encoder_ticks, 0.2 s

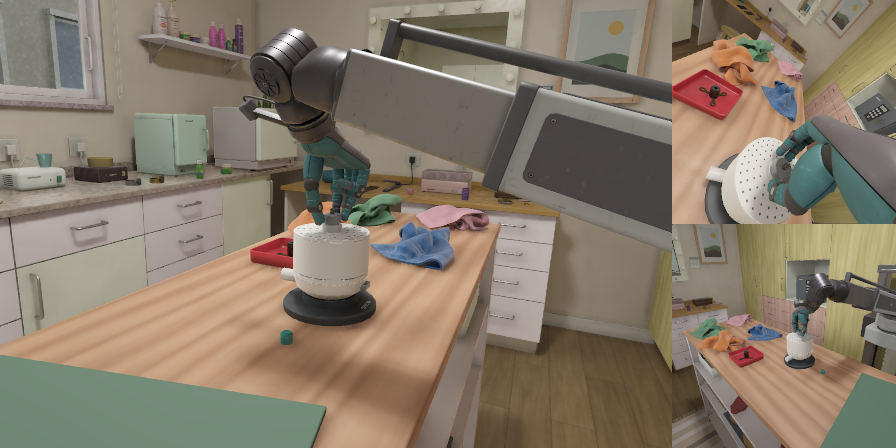R joints 7 105 157 -38 -107 88, 645 -187 149, 1 0 -100, -27 -96 0, 33, tips 14 24 121, 24 71 123, 7 72 123, -8 30 72, -17 31 64. Torso joints 554. Base. Camera 368 434 284, 39 -90 -22, -92 -40 3
2129,3243,157,1610,834,3047,33,14,24,121,24,71,123,7,72,123,-8,30,72,-17,31,64,554,0,0,2048

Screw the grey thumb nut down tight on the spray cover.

2143,3257,108,1653,1001,2799,35,15,23,122,24,73,123,7,72,123,-9,31,75,-18,32,67,554,0,0,2048
